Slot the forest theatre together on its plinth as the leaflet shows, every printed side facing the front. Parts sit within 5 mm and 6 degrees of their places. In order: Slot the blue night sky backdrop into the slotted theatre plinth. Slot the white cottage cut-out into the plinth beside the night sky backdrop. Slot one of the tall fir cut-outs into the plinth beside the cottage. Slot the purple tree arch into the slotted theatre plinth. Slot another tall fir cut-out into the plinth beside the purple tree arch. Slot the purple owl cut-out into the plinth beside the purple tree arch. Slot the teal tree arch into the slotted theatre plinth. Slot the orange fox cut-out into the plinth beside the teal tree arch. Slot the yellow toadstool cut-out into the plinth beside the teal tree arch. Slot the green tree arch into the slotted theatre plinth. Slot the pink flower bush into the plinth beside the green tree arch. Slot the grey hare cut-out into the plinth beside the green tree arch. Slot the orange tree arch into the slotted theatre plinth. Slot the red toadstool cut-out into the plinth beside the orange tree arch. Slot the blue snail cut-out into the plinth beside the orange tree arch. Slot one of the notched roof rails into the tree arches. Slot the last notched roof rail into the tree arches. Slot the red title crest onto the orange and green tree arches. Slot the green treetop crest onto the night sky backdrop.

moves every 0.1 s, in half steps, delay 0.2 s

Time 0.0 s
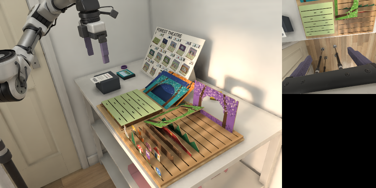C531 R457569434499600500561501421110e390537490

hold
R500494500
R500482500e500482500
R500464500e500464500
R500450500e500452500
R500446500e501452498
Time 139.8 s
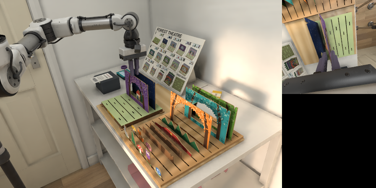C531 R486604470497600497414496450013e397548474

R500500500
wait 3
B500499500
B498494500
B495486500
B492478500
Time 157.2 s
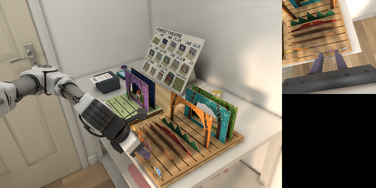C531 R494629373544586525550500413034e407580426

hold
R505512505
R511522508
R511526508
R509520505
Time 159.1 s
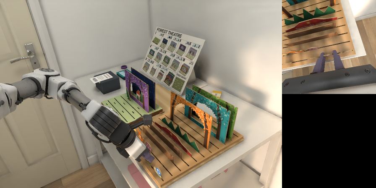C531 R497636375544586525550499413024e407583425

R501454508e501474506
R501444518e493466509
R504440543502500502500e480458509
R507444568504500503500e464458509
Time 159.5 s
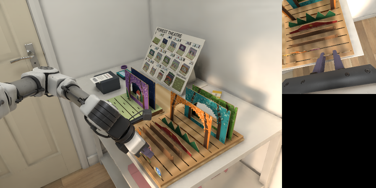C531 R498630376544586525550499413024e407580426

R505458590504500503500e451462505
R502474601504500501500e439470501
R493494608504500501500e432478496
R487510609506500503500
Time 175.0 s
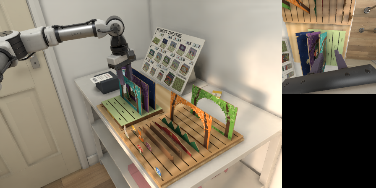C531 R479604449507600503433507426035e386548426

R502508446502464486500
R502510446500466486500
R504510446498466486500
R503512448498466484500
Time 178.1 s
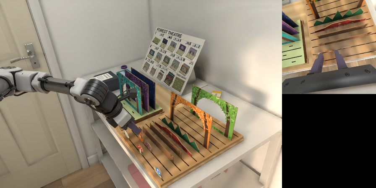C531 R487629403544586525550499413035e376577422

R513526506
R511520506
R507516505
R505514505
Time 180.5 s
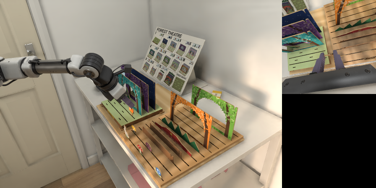C531 R481617429542586529550505413026e367566420

R467528604506500503500
R469532603506498503500
R472530599506498503500
R477532592506500503500e504510501
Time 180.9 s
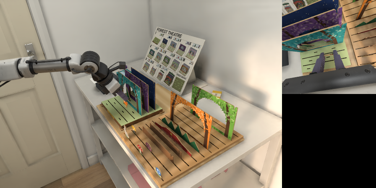C531 R474622451540586532550509414026e361567417

R486528573e508506503
R493524550e513504506
R497514524e508506503
R499504508
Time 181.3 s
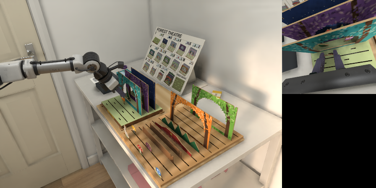C531 R470628468539586534549512414026e361569417

hold
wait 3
R502504500
R502508500
R502510500
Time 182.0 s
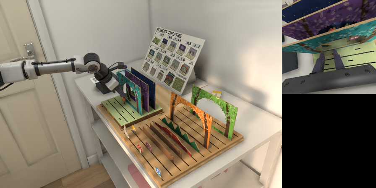C531 R470629470539585534550512414026e362570418

R500508498
R503504496
R503502494
R503504496492500497500
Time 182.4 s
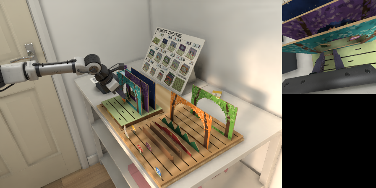C531 R470631470539585534550512414026e362571418

R498504502487500492500
R497506506485500490500
R497506504487500492500
R500504502
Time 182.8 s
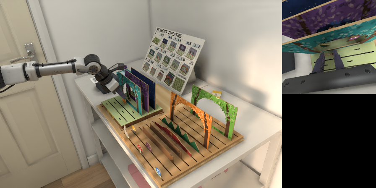C531 R470631470541586531550507414026e362572417

R500502500
hold
hold
R500506500
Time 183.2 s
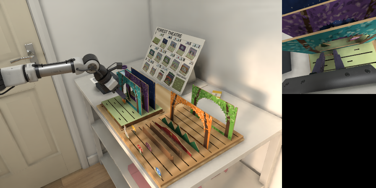C531 R470632471544586526550501414026e362574417

R500510500498500500510
R500508500498500500504
hold
hold
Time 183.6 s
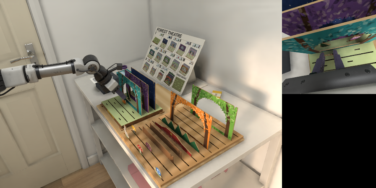C531 R470633471544586526550501414027e362574417

hold
hold
R498498500
R491482495e488486496
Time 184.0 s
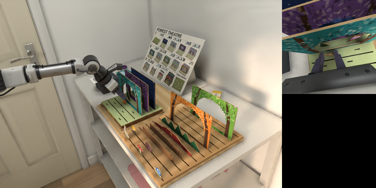C531 R470634471544586526550500413030e362575417

R484466486e479476493
R492464471e481478493
R507472452500500500518e490484497
R524474433e494484499
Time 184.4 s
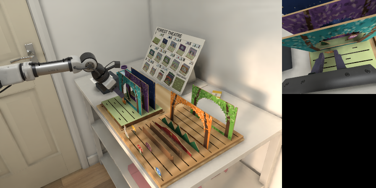C531 R468629469544586526550500414030e360572416

R532474414
R536478400
R535488396
R533502394e515504508
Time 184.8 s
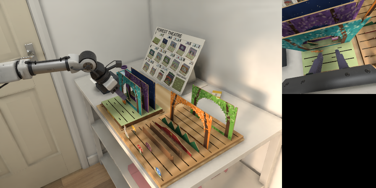C531 R472624456544586526550500414039e358569416

R531516393e521508511
R529526395
R524534400
R518534418
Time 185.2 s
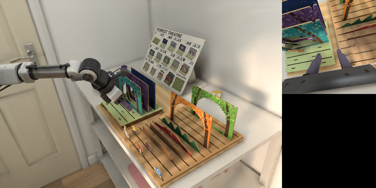C531 R479625431544586526550500414048e361570417

R509532437
R502528460
R497524479
R495516493498500500500
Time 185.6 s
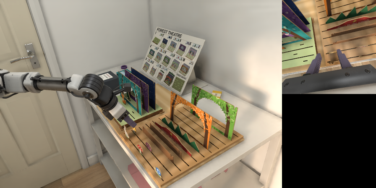C531 R482631415544586526550500414048e366577419

hold
hold
hold
R506512503
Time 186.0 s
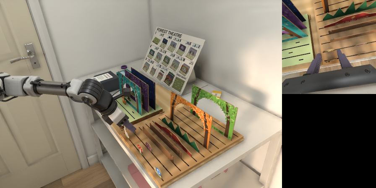C531 R481634413544586525550499414048e366579418

R511524506
R513526508e512506504
R511520506
R509516505
R508514503
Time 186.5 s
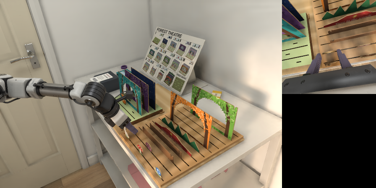C531 R483638414544586525550499414048e368581418

R504508503
hold
R500500500
R500500500500500500460
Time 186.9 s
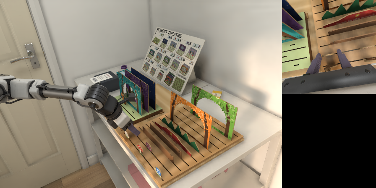C531 R485640415544586525550499414048e369582418

R500500500500500500460
R500500500500500500460
hold
R500500500500500500461
hold
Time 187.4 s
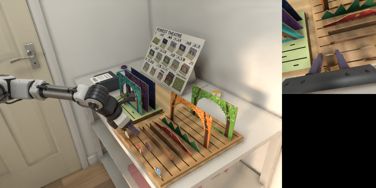C531 R485640415544586525550499414039e369582418

R500492500
R500478500
R499470506
R498468514502500500500
R497468534504500501500
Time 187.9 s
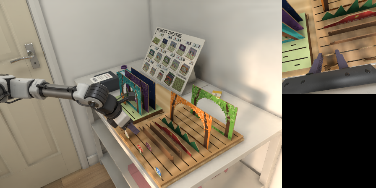C531 R485638415544586525550499414038e369581419

R494470558506500503500
R493476580507500505500e495464505
R491486592509500505500e495464505
R490498596509500505500
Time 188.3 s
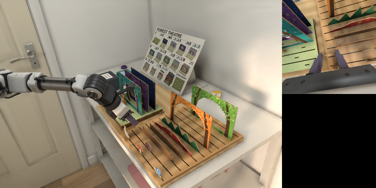C531 R484632422543586527550502414038e368577419

R491510594509500505500
R493516576508500503500
R498518554
R500514530502500500500
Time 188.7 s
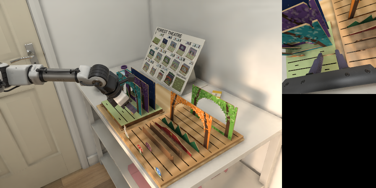C531 R482631441540586532550509414038e368571420

R500508512
hold
hold
hold
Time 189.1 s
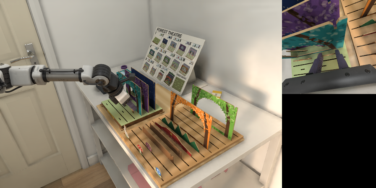C531 R482634449539585534550511414038e369573420

R500504502
R500508502
R500510500
R500508498e500498500
R503506496
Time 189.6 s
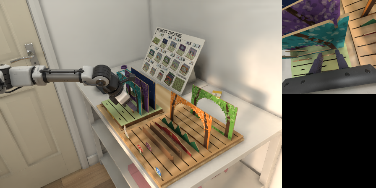C531 R482635449539585534550511414038e369573420

R503502494498500500500
R501502496492500497500
R500504502485500492500
R500504502483500490500
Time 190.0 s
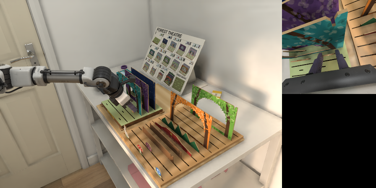C531 R483636449539585534550511414038e369573420

R500504502489500492500
R500502502494500497500
hold
hold
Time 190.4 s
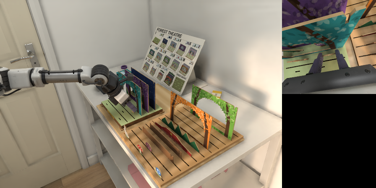C531 R482637449544586526550500413038e367575419

hold
R500506500
R500510500500500500510
R500510500500500500505
hold
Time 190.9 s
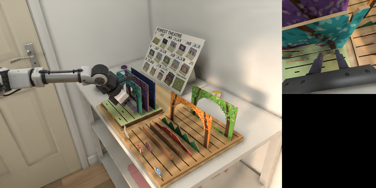C531 R482637449544586525550499413038e367575419

hold
hold
hold
R496496499
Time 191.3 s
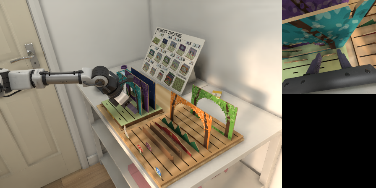C531 R482638449544586525550499413043e367576419

R489478494
R480456487500502500500e475472494
R475438474501508504500e472450496
R479430463505516511500e480442499
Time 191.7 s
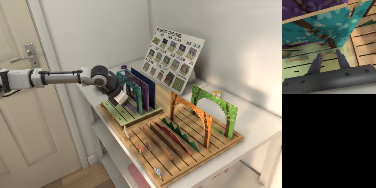C531 R482638449544586525550499413043e366575418

R492434454506526515500e497438506
R507448449508530517482e514442512
R522460445507532519500
R534468444507534519500
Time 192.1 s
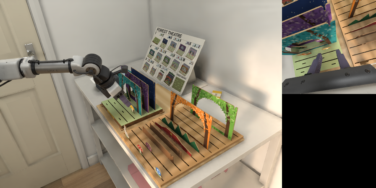C531 R477623442542588523541505409043e362564418

R545472450506534517500
R554474459506534517500e573460525
R561476470504534517500e586458522
R566476479504534517500e590466519
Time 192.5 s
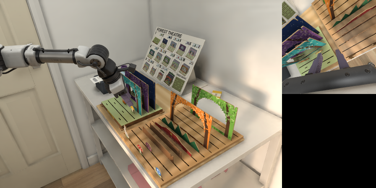C531 R483616431535592519517514402033e372555423

R568478489504534517500
R571480498504534515500
R570482504502534514500
R570484508502534514500
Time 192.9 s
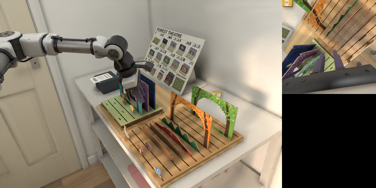C531 R497611426527595514490518402025e390548427

R571484510502536514500e587492498
R571486510502536514500e590488493
R572488508500534514500
R572490508500534512500
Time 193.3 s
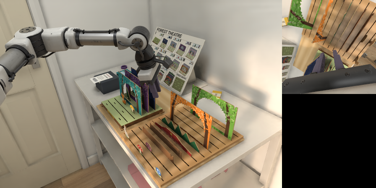C531 R511607427520598510464517408025e408546427

R572492506498536512500
R572494508498536512500
R572496506498536512500
R572500506499536510500e597504459
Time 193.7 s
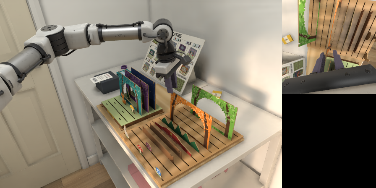C531 R526605429512599505440512421025e428547424

R572502506499536510500e600504450
R572502506497534510500
R570506506497526508500
R564506505499514504500
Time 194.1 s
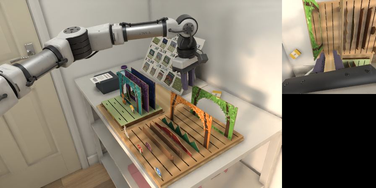C531 R541605430504600501421504439025e449548415

R538502503502506500500
R514500502
hold
hold
